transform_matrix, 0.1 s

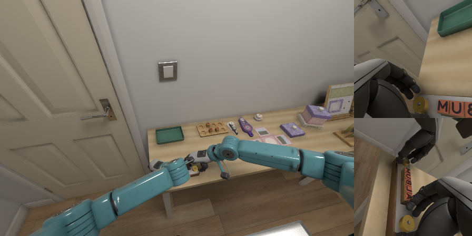R 391 -159 46, 0 0 -100, 49 87 0, 39, tips 15 20 124, 24 75 125, 6 74 126. L 393 4 47, 0 0 -100, -74 -68 0, 37, tips 16 -20 124, 24 -73 125, 6 -73 125. Base. Head -11 44. Camera 113 -16 669, 70 -14 -70, -20 -98 0
right matrix: -0.872 0.490 -0.002 0.391 0.490 0.872 0.003 -0.159 0.003 0.002 -1.000 0.046; gripper: 0.039; thumb: 0.015 0.020 0.124; index: 0.024 0.075 0.125; middle: 0.006 0.074 0.126
left matrix: 0.676 -0.737 0.003 0.393 -0.737 -0.676 -0.003 0.004 0.004 0.000 -1.000 0.047; gripper: 0.037; thumb: 0.016 -0.020 0.124; index: 0.024 -0.073 0.125; middle: 0.006 -0.073 0.125
base: 0.000 0.000 0.000
head: -0.196 0.776

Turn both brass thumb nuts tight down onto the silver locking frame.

right matrix: -0.872 0.490 -0.002 0.391 0.490 0.872 0.003 -0.159 0.003 0.001 -1.000 0.046; index: 0.024 0.073 0.125
left matrix: 0.691 -0.723 0.003 0.393 -0.723 -0.691 -0.002 0.004 0.004 -0.001 -1.000 0.047; thumb: 0.016 -0.021 0.124; middle: 0.006 -0.072 0.125
head: -0.195 0.776
